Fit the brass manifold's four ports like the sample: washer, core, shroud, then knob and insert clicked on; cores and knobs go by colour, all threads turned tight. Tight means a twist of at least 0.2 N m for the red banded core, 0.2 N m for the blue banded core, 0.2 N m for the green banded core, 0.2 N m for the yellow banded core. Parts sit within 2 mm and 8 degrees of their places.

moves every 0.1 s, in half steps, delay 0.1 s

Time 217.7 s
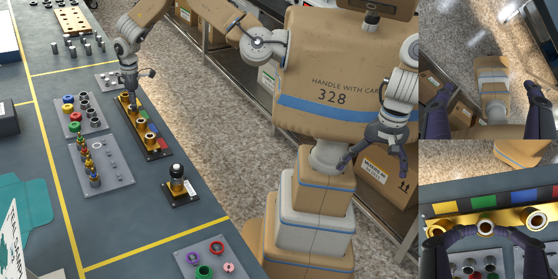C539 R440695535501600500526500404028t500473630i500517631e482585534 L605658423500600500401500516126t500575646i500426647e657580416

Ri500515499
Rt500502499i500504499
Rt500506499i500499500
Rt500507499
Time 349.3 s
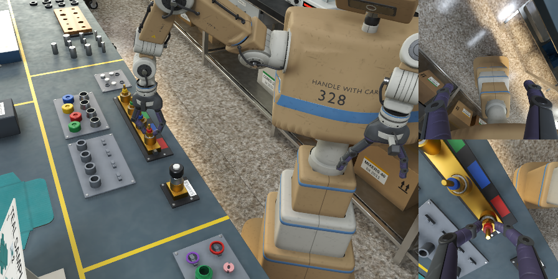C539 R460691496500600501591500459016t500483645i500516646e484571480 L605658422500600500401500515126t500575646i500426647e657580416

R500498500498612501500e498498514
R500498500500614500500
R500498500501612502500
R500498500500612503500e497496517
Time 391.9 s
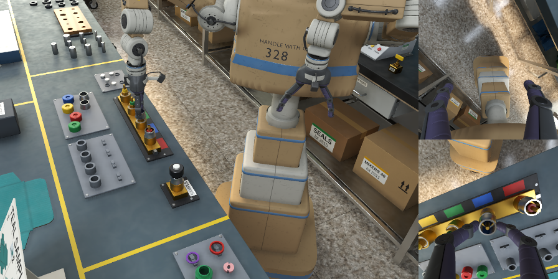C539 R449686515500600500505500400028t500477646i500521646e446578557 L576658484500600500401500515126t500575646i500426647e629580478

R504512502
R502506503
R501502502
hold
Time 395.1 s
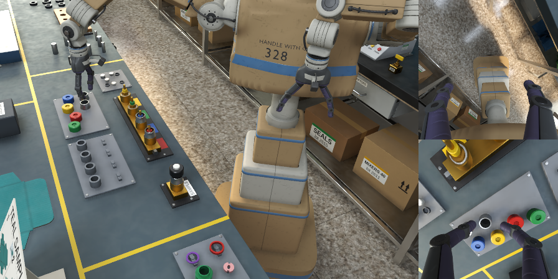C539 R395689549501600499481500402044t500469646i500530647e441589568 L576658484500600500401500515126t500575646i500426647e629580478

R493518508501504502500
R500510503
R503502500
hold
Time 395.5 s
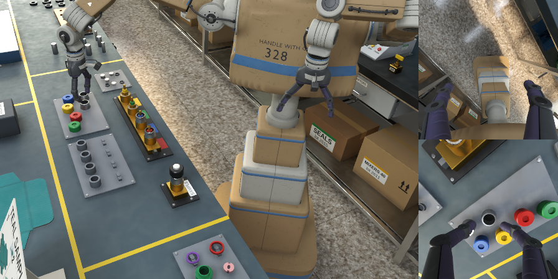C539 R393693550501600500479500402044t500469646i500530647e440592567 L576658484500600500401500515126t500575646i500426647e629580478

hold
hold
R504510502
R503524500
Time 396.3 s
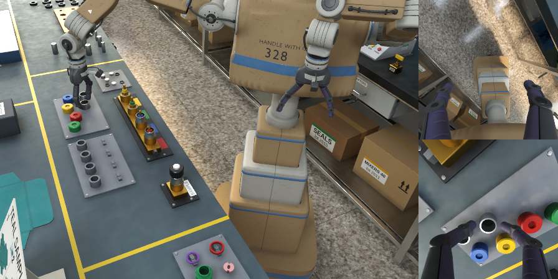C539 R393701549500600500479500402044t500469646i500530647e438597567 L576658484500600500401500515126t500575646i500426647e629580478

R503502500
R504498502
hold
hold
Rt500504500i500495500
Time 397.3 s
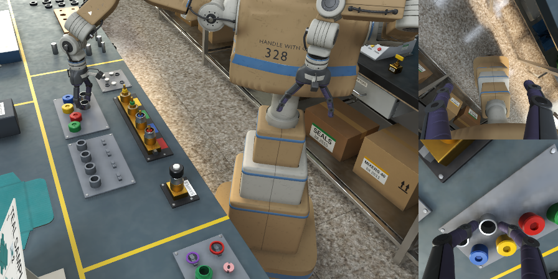C539 R393701549500600500479500402033t500475646i500524647e438597567 L576658484500600500401500515126t500575646i500426647e629580478

Rt500504500i500498500
Rt500502500i500496499
Rt500506498i500489496
Rt500510497i500483494
Rt500510496
R504496502499500498500t500511497i500484495
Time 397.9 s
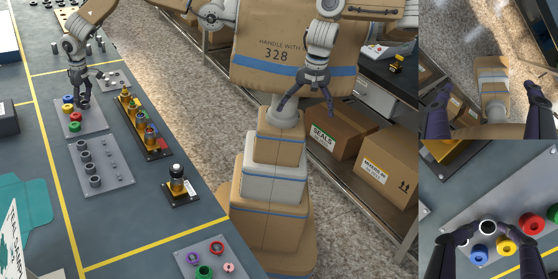C539 R393701549500600500479500402028t500477646i500521646e438597567 L576658484500600500401500515126t500575646i500426647e629580478

R504492502
R504484502i500484495
R506474501
R516466498
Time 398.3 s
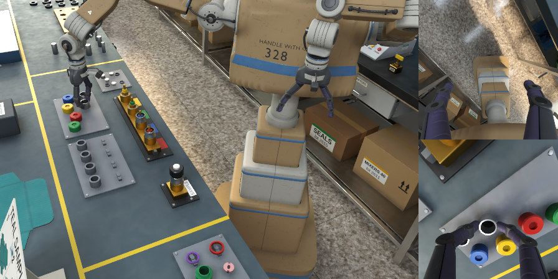C539 R393700549500600500479500402027t500477646i500521646e439597567 L576658484500600500401500515126t500575646i500426647e629580478

R532460493
R554452490
R573448484
R586446479e532442516
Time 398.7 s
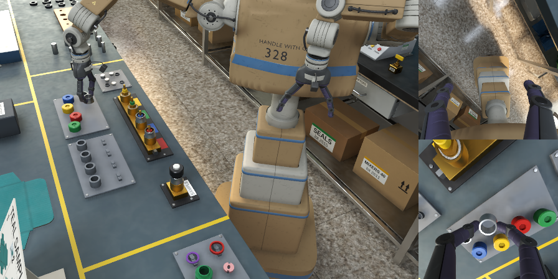C539 R401691547500600500479500402027t500477646i500521646e444585571 L576658484500600500401500515126t500575646i500426647e629580478

R597444476
R601448475500502497500
R603452471
R595462474
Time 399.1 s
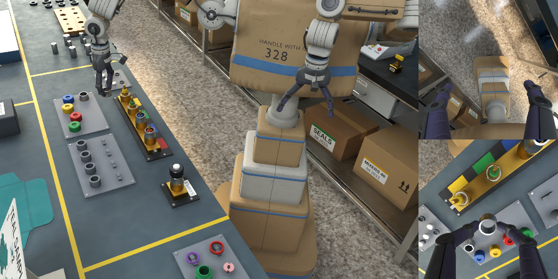C539 R422680541499600500478500402027t500477646i500521646e452573576 L576658484500600500401500515126t500575646i500426647e629580478

R586474479
R567494483
R546510488
R525522494
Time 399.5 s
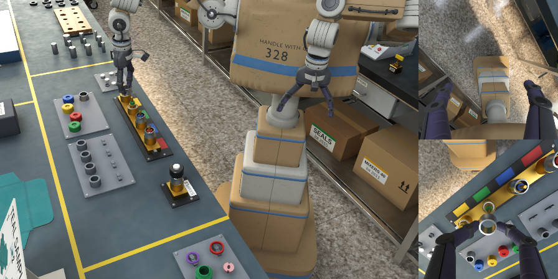C539 R438677536500600500478500402027t500477646i500521646e454571577 L576658484500600500401500515126t500575646i500426647e628580478

R510526500
R504520502e488510487
R503510500
R503502500
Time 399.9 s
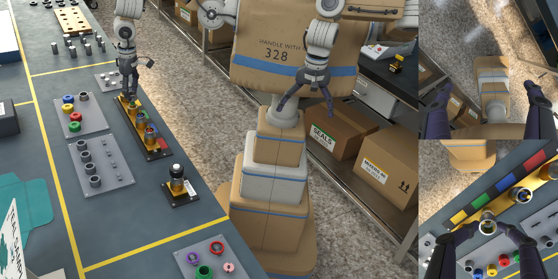C539 R440682536501600500478500402027t500477646i500521646e451573575 L576658484500600500401500515126t500575646i500426647e629580478

hold
hold
R501508504
R500520503
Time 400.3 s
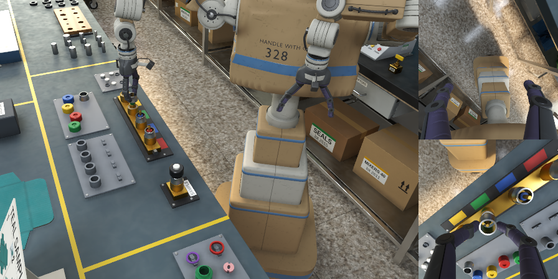C539 R440683535500600500478500402027t500477646i500521646e451574575 L576658484500600500401500515126t500575646i500426647e629580478

R501524502
R501520502
R504514502
R504508502
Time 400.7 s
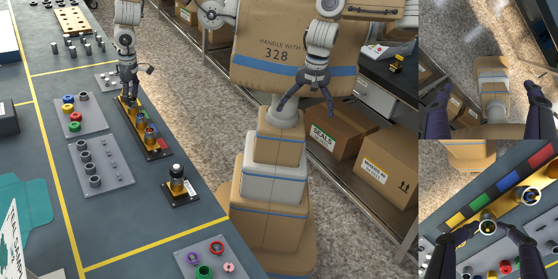C539 R439688536501600500479500402027t500477646i500521646e448577573 L576658484500600500401500515126t500575646i500426647e629580478

hold
hold
hold
Rt500506498i500492498
Rt500501500i500499500
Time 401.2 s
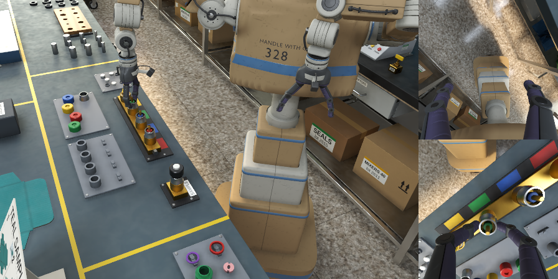C539 R440689536501600500479500402027t500477646i500521646e448578573 L576658484500600500401500515126t500575646i500426647e629580478

Rt500498500i500502500
Rt500496500i500504500
Rt500492500i500507500
Ri500507500
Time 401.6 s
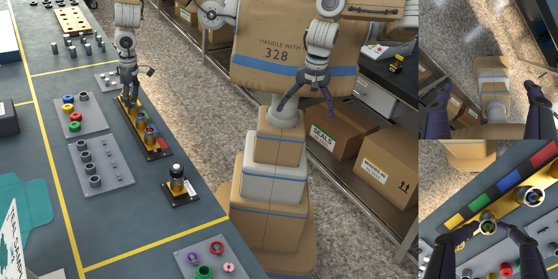C539 R440689536501600500479500402033t500474646i500524647e448578573 L576658484500600500401500515126t500575646i500426647e629580478

Rt500496500i500505500
hold
hold
hold
R501488502
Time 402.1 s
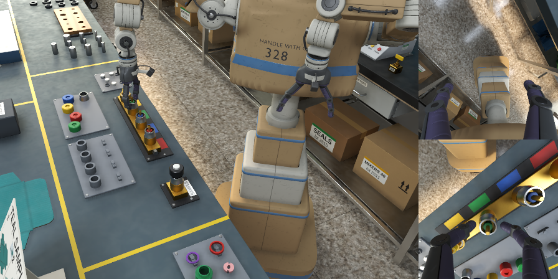C539 R440689536501600500479500402044t500469646i500530647e448578573 L576658484500600500401500515126t500575646i500426647e629580478

R501474502
R492464509
R471462519
R447470532
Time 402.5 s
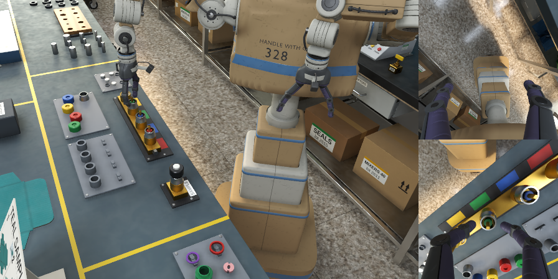C539 R438684537500600500479500402045t500469646i500530647e451574576 L576658484500600500401500515126t500575646i500426647e629580478

R420486544
R400500554
R392510560501500502500
R391514561
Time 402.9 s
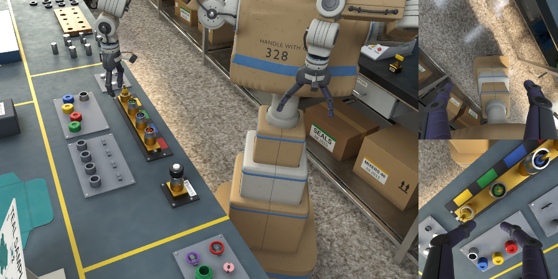C539 R419682547501600499478500402045t500469646i500530647e450576577 L576658484500600500401500515126t500575646i500426647e629580478

R391520561
R403524554
R420524547
R439522535
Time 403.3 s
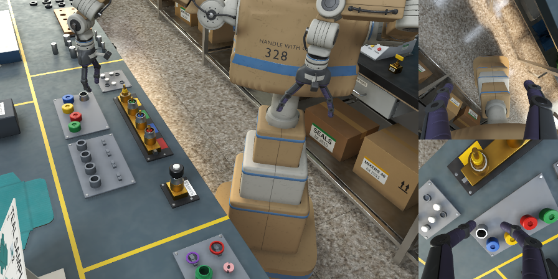C539 R396688559501600500478500402045t500469646i500530647e443587573 L576658484500600500401500515126t500575646i500426647e629580478

R462520523
R481518514
R495512506
R501506502
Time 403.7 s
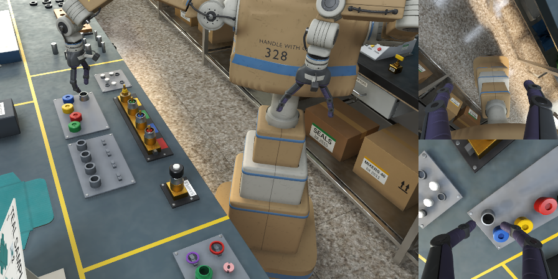C539 R388692563501600500478500402045t500469646i500530647e440593572 L576658484500600500401500515126t500575646i500426647e629580478

hold
hold
hold
R504512502
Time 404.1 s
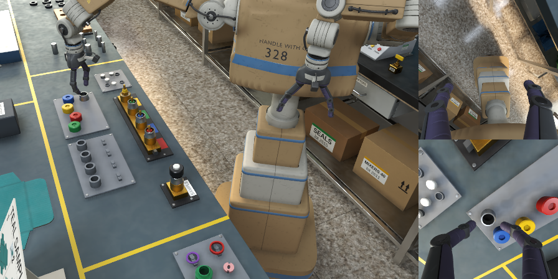C539 R388693563501600500478500402045t500469646i500530647e440594571 L576658484500600500401500515126t500575646i500426647e629580478

R506526501
R503528500
R503526500
R504518502
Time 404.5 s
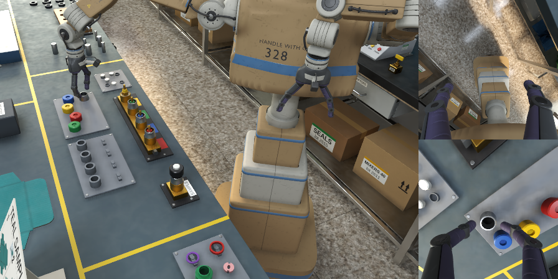C539 R388699563501600500478500402045t500469646i500530647e439598571 L576658484500600500401500515126t500575646i500426647e629580478

R504508502500498503500
hold
R502498503500500500500
hold
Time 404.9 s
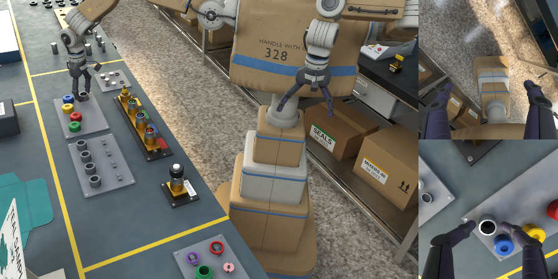C539 R388701563500600500479500402045t500469646i500530647e439599572 L576658484500600500401500515126t500575646i500426647e629580478

hold
Rt500505500i500494500
hold
Rt500505500
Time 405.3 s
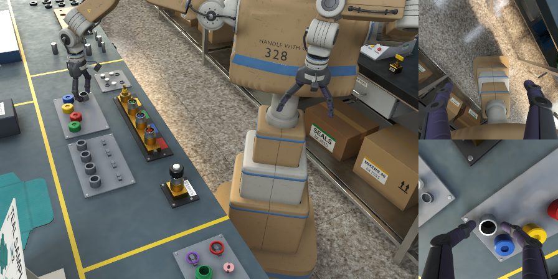C539 R388702563500600500479500402043t500470646i500530647e438599571 L576658484500600500401500515126t500575646i500426647e629580478

Rt500505500i500494500
Rt500505500i500494500
Rt500505500
Rt500502499i500496499
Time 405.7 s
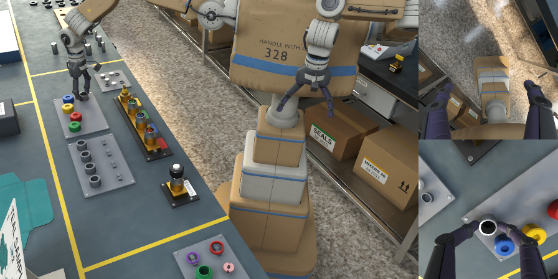C539 R388701563500600500479500402030t500476646i500523647e438599571 L576658484500600500401500515126t500575646i500426647e629580478

Rt500506498i500490497
Rt500510496i500484494
Rt500512496i500483494
Rt500512496i500483494
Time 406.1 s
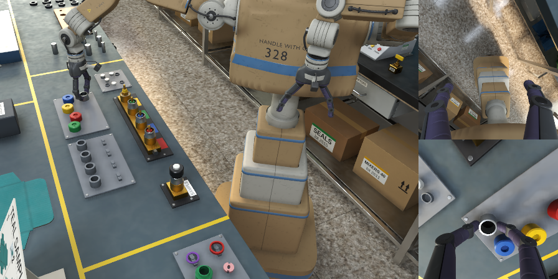C539 R388702563500600500479500402027t500477646i500521647e438599571 L576658484500600500401500515126t500575646i500426647e629580478

R503494500
R503490500
R504484502
R507476502
R520464500
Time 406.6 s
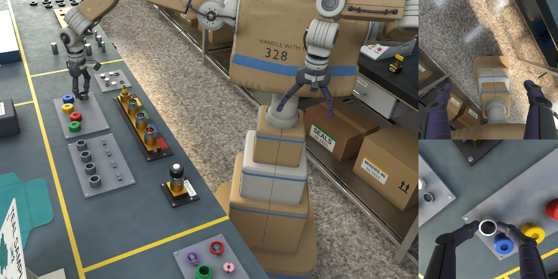C539 R388700563500600500479500402027t500478646i500521647e439597572 L576658484500600500401500515126t500575646i500426647e629580478

R538454494
R561444492e530432517
R582438489
R599436486
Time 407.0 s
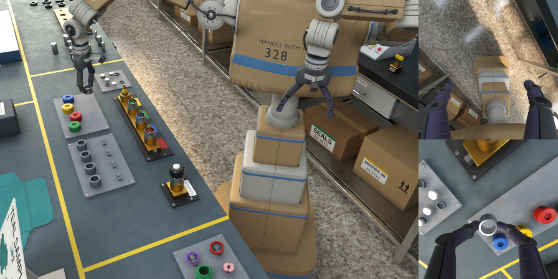C539 R398689562499600500479500402027t500478646i500521647e446582576 L576658484500600500401500515126t500575646i500426647e629580478

R610436484
R607446483
R598460485
R576484489
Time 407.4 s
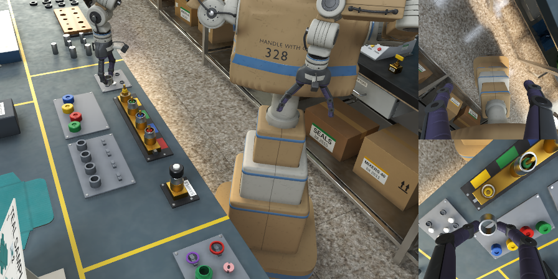C539 R420677557499600500479500402027t500478646i500521647e458569584 L576658484500600500401500515126t500575646i500426647e629580478

R554506492
R529522496
R510526500
R503520500
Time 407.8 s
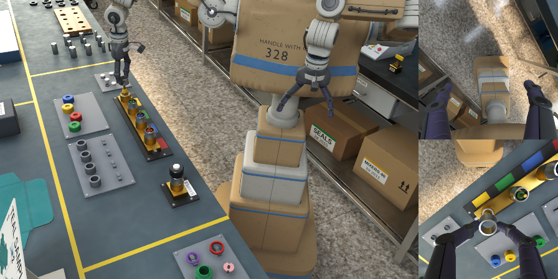C539 R430679556499600500479500402027t500478646i500521647e459569585 L576658484500600500401500515126t500575646i500426647e628580478

R503510500
R502502503
hold
hold
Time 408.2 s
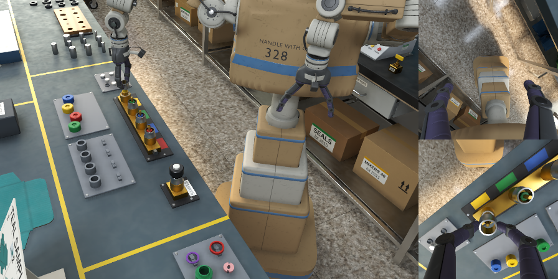C539 R430683556500600500479500402027t500478646i500521647e457571585 L576658484500600500401500515126t500575646i500426647e629580478

hold
R503510500
R503524500
R501524502
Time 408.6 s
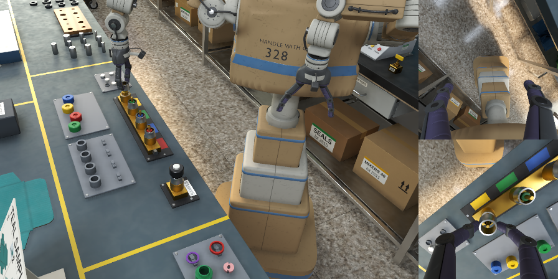C539 R430685556500600500479500402027t500478646i500521647e456572585 L576658484500600500401500515126t500575646i500426647e629580478

R502520503
R502512503
R503506500
R503502500
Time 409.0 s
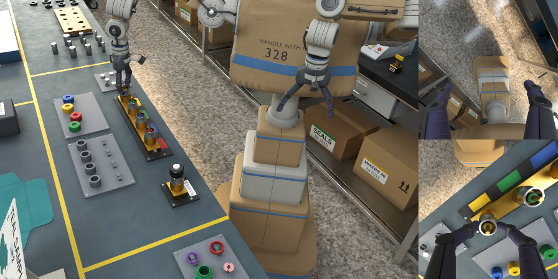C539 R430689556500600500479500402027t500478646i500521647e453575584 L576658484500600500401500515126t500575646i500426647e629580478

hold
hold
Rt500509498i500487496
Rt500503499i500496499
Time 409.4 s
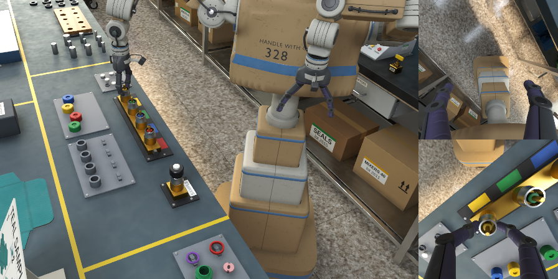C539 R430690556500600500479500402027t500477646i500521647e453576584 L576658484500600500401500515126t500575646i500426647e629580478

Rt500499500i500501500
Rt500497500i500503500
Rt500495500i500505500
Rt500489500i500512500
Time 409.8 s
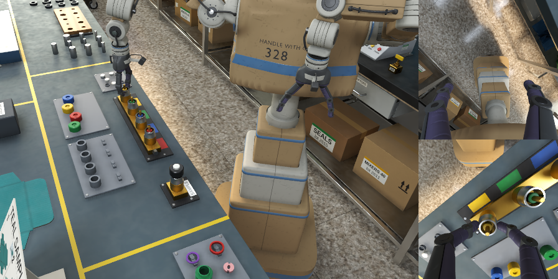C539 R430690556500600500479500402033t500474646i500524647e453576584 L576658484500600500401500515126t500575646i500426647e629580478

Rt500492500i500510500
Ri500506500
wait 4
R501494502
R501480502
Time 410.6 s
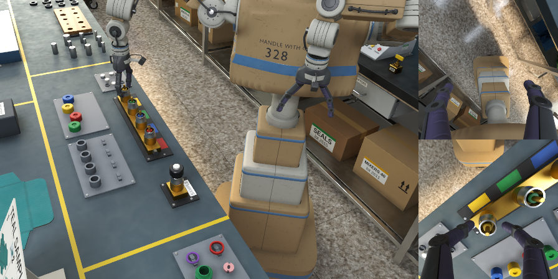C539 R430690556500600500479500402050t500466646i500533647e453576584 L576658484500600500401500515126t500575646i500426647e629580478

R501466502500502500500e515480497
R494458495499504498500e514478492
R477456485499506498500
R452468468500510500500
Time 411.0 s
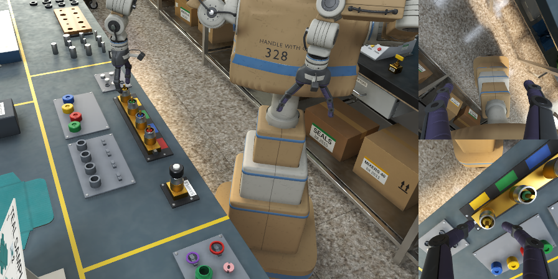C539 R428683554500600500477500403050t500466646i500533647e456571583 L576658484500600500401500515126t500575646i500426647e629580478

R430486452500512500500
R417502442500512500500
R412514438498514501500
R413524440500514503500
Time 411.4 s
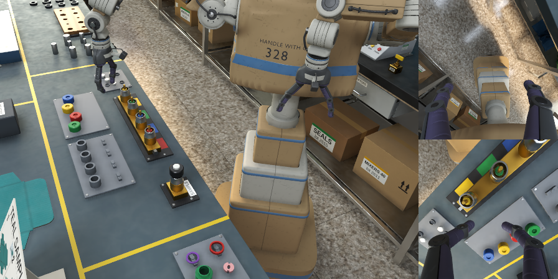C539 R412681543501600500468500405050t500466646i500533647e447579571 L576658484500600500401500515126t500575646i500426647e629580478

R418528443500512503500
R432530451500512503500
R448530464500512503500
R463526477500510503500
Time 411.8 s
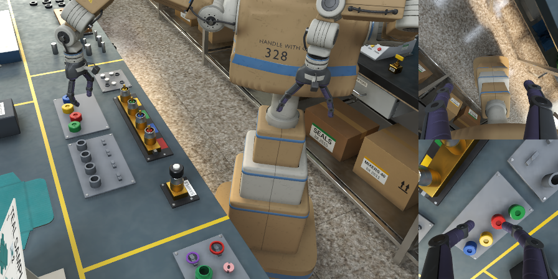C539 R396687533501600500460501408050t500466646i500533647e440590559 L576658484500600500401500515126t500575646i500426647e629580478

R479522488498508501500
R494514495
R500510500
R503502500500500503500
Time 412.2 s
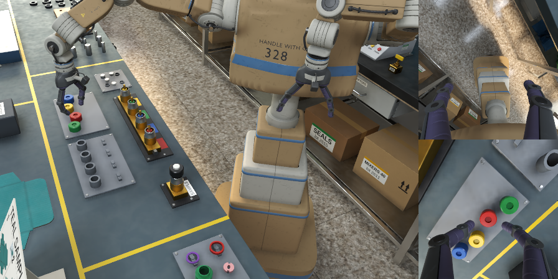C539 R390693529501600500454501411050t500466646i500533647e438597552 L576658484500600500401500515126t500575646i500426647e629580478

R504498502
hold
hold
hold
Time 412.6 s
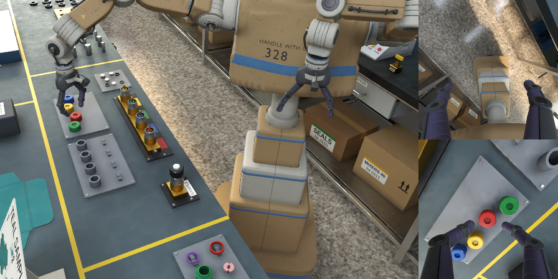C539 R390694529500600500454500411050t500466646i500533647e438597552 L576658484500600500401500515126t500575646i500426647e629580478

hold
R505494504
hold
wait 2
R504510505
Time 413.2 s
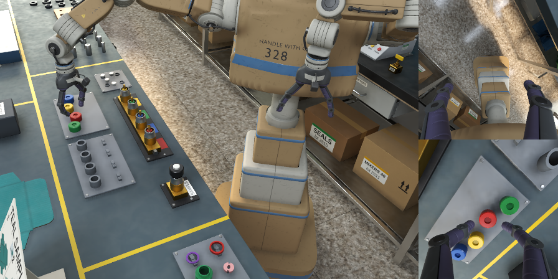C539 R390693529500600500454500411050t500466646i500533647e438597552 L576658484500600500401500515126t500575646i500426647e629580478

R504524505
R504530505
R504528502
R504518502
